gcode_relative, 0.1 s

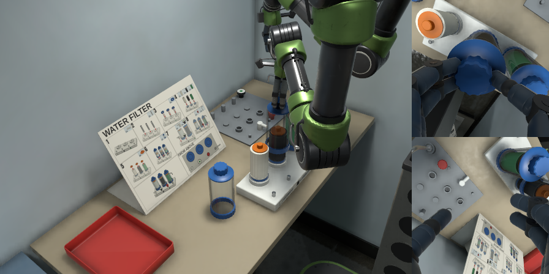R 495 -241 1140, -16 12 -98, -80 57 20, 66, tips 0 -42 145, 12 41 147, -12 41 147. L 356 -65 1082, 2 9 -100, 39 -92 -7, 30, tips 0 18 145, 12 -29 146, -12 -29 146. Base. Camera -190 897 1774, 53 -59 -60, -77 -63 -6

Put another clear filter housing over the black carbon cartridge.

T2 G91 G1 X0.2 Y0.1 Z-10.2 A0.0 B0.0 C0.0 S15.0
